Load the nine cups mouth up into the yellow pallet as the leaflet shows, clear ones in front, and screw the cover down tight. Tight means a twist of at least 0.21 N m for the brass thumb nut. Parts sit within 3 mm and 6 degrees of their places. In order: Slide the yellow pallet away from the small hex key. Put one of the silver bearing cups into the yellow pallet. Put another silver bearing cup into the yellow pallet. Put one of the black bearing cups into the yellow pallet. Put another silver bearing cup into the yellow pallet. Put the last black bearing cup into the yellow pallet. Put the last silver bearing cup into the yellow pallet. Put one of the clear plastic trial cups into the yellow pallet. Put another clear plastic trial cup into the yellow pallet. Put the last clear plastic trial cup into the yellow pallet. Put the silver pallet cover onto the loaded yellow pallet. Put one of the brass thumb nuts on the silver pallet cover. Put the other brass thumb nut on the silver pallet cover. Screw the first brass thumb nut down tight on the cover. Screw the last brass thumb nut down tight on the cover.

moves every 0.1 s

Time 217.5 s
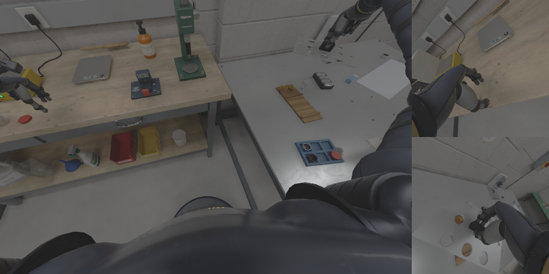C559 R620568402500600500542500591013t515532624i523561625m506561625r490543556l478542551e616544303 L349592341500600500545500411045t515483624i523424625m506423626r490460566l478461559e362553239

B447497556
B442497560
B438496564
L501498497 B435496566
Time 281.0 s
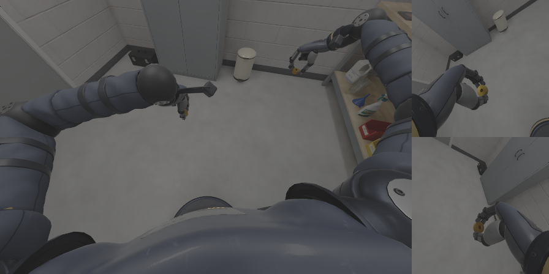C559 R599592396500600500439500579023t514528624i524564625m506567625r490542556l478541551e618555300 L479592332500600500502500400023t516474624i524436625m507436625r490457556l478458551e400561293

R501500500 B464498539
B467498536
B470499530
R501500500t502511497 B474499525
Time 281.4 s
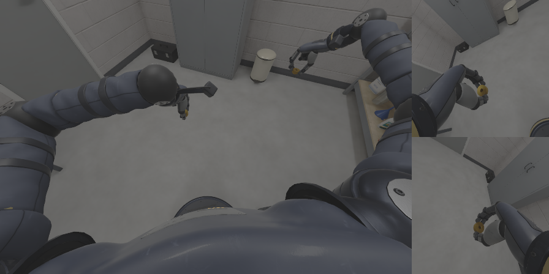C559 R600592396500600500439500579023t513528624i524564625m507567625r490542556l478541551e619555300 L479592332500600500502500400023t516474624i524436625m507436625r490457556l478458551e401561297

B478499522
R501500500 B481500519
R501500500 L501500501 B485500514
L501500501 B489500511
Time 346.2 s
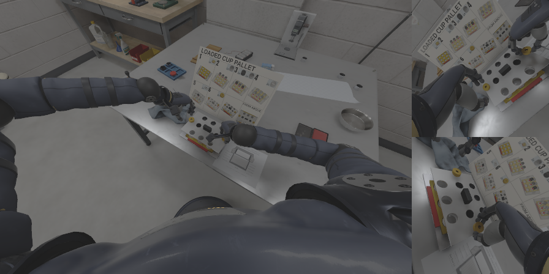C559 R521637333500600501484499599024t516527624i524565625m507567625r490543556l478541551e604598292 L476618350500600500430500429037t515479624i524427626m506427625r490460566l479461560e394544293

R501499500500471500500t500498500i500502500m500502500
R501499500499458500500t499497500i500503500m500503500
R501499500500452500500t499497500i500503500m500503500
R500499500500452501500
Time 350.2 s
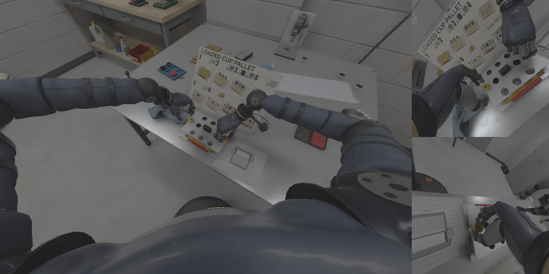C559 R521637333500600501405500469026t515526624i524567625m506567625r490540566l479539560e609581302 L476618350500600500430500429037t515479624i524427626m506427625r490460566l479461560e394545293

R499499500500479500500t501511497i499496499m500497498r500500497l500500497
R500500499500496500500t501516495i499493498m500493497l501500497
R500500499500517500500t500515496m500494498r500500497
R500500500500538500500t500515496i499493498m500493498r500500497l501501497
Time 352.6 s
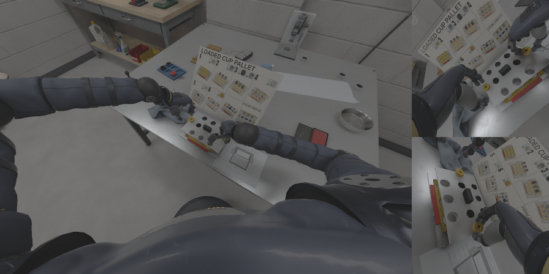C559 R521637333500600500480500598025t516526624i523566625m506566625r490543556l478542551e604602288 L476618350500600500430500429037t515479624i524427626m506427625r490460566l479461560e394544293

R500500499500449500500t499497500i500503500m500504500
R501500499500448500500i500503500m500503500
R501500500499451501500r500499501l500500501
R500500501499455501500m500501500r500498504l501498503
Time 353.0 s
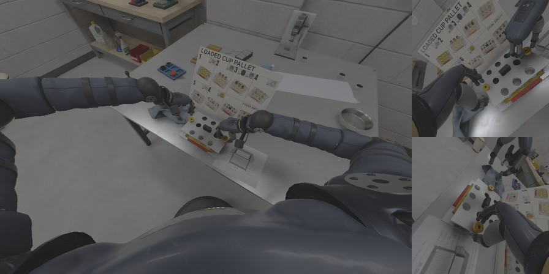C559 R521637333501600500415501552031t516523624i523570625m506570625r490542556l478542552e615585290 L476618350500600500430500429037t515479624i524427626m506427625r490460566l479461560e393544293

R500500501500458501500i500501500l501498505
R500500500500458501500t499503500i500498500m500498500r500498509l501498507
R501500500499455500500t499505500i500496500m500495500r500499507
R500500500499452500500i500496500
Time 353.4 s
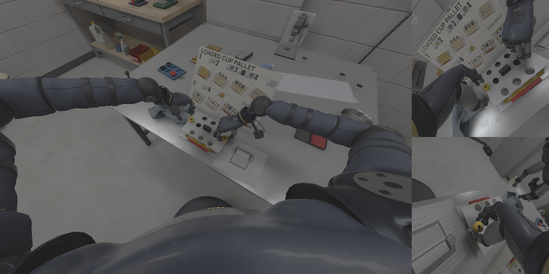C559 R521637333500600501400501490026t515526625i523567625m506567625r490540565l479539559e613581297 L476618350500600500430500429037t515479624i524427626m506427625r490460566l479461560e393544293

R499500500500457500500i500499500m500499500
R499500499500465500500t501509497i500497499m500497498r500501498l500500499
Rt501516495i499494498m500494497r500500497l500500497
R500500499499500500500t501517495i499493498r500500497l501500497
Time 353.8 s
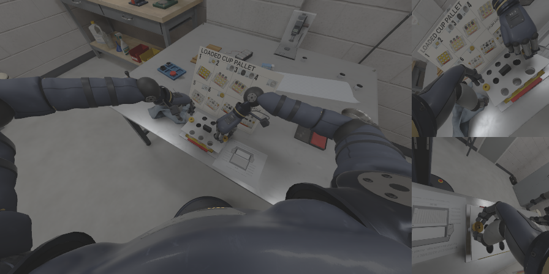C559 R521637333500600501412500453023t516528624i523566625m506566624r490540564l479539557e606583304 L476618350500600500430500429037t515479624i524427626m506427625r490460566l479461560e394544293

R500499499499521500500m500494498r500500497
R499499499500540500500r500500497l501501498
R499499499500548500500r500500497l500500498
R499499499500548501500r500500497l500500498e517503475
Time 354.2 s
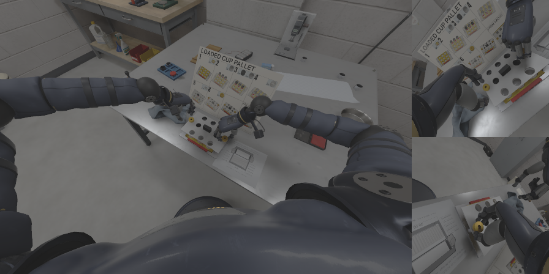C559 R521637333500600500400500507023t514528624i523566625m506566624r490540560l479539555e613581297 L476618351500600500430500429037t515479624i524427626m506427625r490460566l479461560e393544293

R499499500500546501500r500501497l500500498e509516474
R499499500500545500500
R499499500501546500500r500501498l500501498
R499499500501549500500
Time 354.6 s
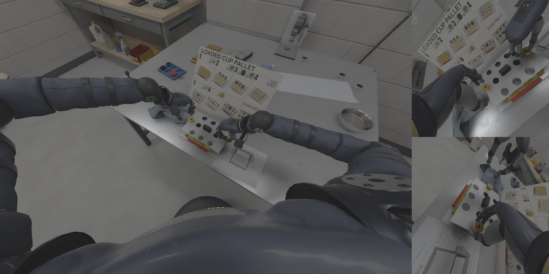C559 R521637333500600500421500561023t514528624i523566625m506566624r490541558l479540553e615588288 L476618350500600500430500429037t515479624i524427626m506427625r490460566l479461560e393544293

R499499500500551500500
R500499501500552500500t503516496r499501499l500501499
R500499501501548499500
R500499501501540499500t503514496
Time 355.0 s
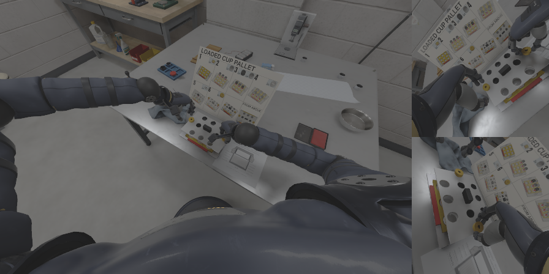C559 R521637333499600500489500599023t514528624i524566625m506566624r490542556l478541551e603605285 L476618351500600500430500429037t515479624i524427626m506427625r490460566l479461560e394544293

Rt501507498i500497499m500497499
R500499501500499499500t499500500i500501500m500501500r501499500l500499500
R500500501500477498500t500498500i500502500m500502500
R500500500500459499500t500498500i500503500m500503500
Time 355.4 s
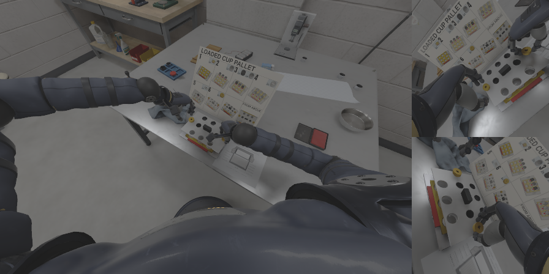C559 R521637333500600500477500597027t515525624i524567625m506567625r491541556l478540551e601606285 L476618350500600500430500429037t515479624i524427626m506427625r490460566l479461560e394544293

R501500499500449499500i500502500m500503500
R502500500500447500500m500501500
R501500500500450500500t500498500m500501500r500500501l501500501
R500499501500453501500i500501500r500499504l501498502
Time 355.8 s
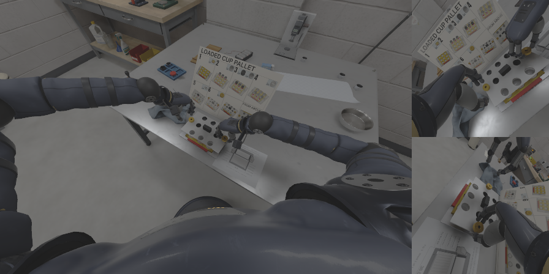C559 R521637333501600500422501563029t514525624i524568625m506569625r491541557l478540551e614589288 L476618350500600500430500429037t515479624i524427626m506427625r490460566l479461560e393544293

R500500501499454501500i500502501l501499505
R501500501500455501500t501502500i500500501m500500501r499500508l500499507
R501500500500453500500t501505500i500496500m500496500l500500506
R500500500500451500500i500495500m500496500
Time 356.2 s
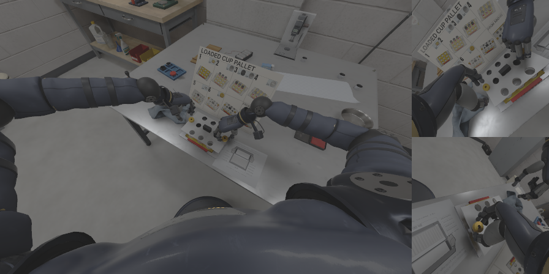C559 R521637333501600501400501501028t515525624i524568626m506569625r490540565l479539559e613583296 L476618350500600500430500429037t515479624i524427626m506427625r490460566l479461560e393544293

R499500500499455500500t500502500i500498500m500499500
R499499500499464500500t500508498i499496499m500498499r500500499l500501499
R500500499499481500500t500515496i499494498m500495498r500500497l501500497
R500500499500499500500t500518495i499493498m500493498l501500497
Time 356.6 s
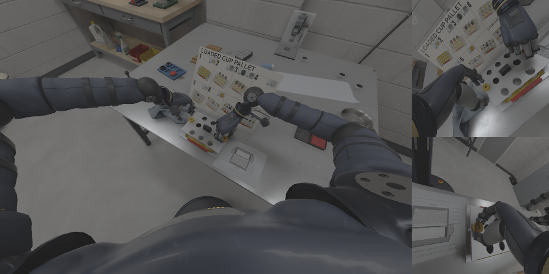C559 R521637333500600500412500452024t516527624i523566625m506566624r490540564l479539558e605585303 L476618350500600500430500429037t515479624i524427626m506427625r490460566l479461560e394544293

R500500499500521500500i499492498r500500497l501501497
R500500500500540500500i499493498r500500497l501500497
R499500500500548500500t500511497i500496499m499496499l500500498
R499499500500547500500t501511497r500500497l500500498
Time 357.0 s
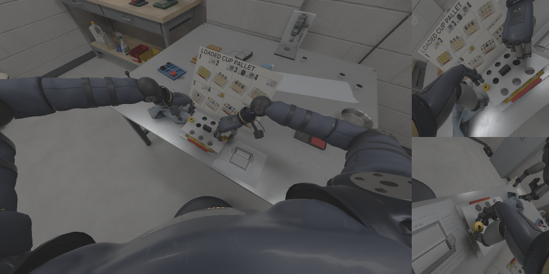C559 R521637333501600500400501507023t514528624i524565625m506566625r490540560l479539555e613583296 L476618351500600500430500429037t515479624i524427626m506427625r490460566l479461560e393544294

R499499500500545501500t501512497i499495499m499495498l500500498e510509478
R500500500500544501500t502513497m500494498r500501497l500501498
R500500500500545500500t502514496i499494498l500501498
R499500500500548500500r500501498
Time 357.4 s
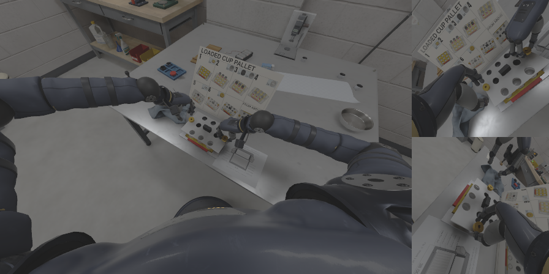C559 R521637333500600500425500566022t514528624i524565625m506566625r490541557l478541552e615588288 L476618351500600500430500429037t515479624i524427626m506427625r490460566l479461560e393544293

R499500501500551500500t503513497i499494499r500501499l500501499
R500499501500553500500
R500499501500549500500
R500500501500541499500t503511497i499495498m500495498r499501499
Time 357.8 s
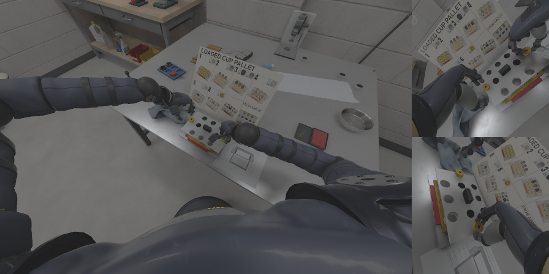C559 R521637333499600500480499598023t514528624i524565626m506566625r490542557l478541551e602605284 L476618350500600500430500429037t515479624i524427626m506427625r490460566l479461560e393544293

R500500500500527499500t502509498i499496499m500497499
R500499500500512499500t502508498i499498499
Rt502507498m500498499r500501500
Rr500500501
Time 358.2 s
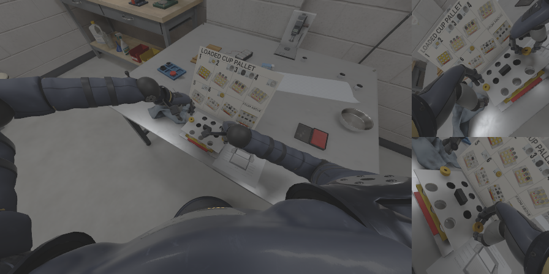C559 R521637333499600501505499600024t514527624i524565625m506566625r490542557l478541551e595611284 L476618350500600500430500429037t515479624i524427626m506427625r490460566l479461560e393544293

Rt502508498l501500501
Rt503512498i499495499m500495499
Rt503516496i499493498m500494498
Rt503516496m500493498r500501499l500500499
R501499501t503514496m500495498
Rt502512497i499495499
Rt502510497i499496499m500497498
Rt502510498m500497499
R500499501500499500500t501507498i499497499m500498499
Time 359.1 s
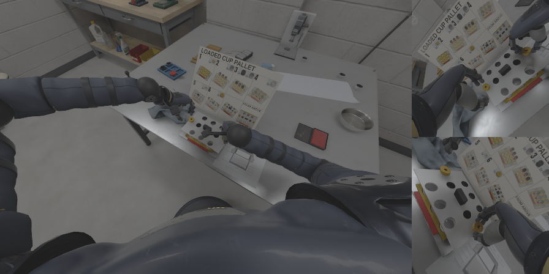C559 R521637333500600501504499600023t515527624i524565625m506566625r490543556l478541551e595611284 L476618350500600500430500429037t515479624i524427626m506427625r490460566l479461560e394544293

R500499500500493500500t500502500i500499500m500499500
R500500500500483500500t500499500i500501500m500501500
R500500500500468500500t500498500i500503500m500502500
R500500500500455500500t500498500i500504500m500504500
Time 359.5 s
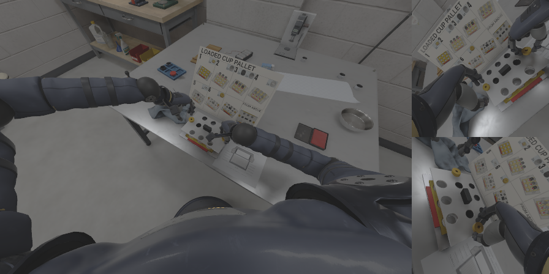C559 R521637333500600500487500599026t516525625i524566625m506566625r490543556l478541551e602605284 L476618350500600500430500429037t515479624i524427626m506427625r490460566l479461560e394544293

R501500500500449500500t499498500i500504500
R500500499499449500500
R500500499499451500500r500499502l500499501
R500500500500453501500m500501500r500500504l501497503
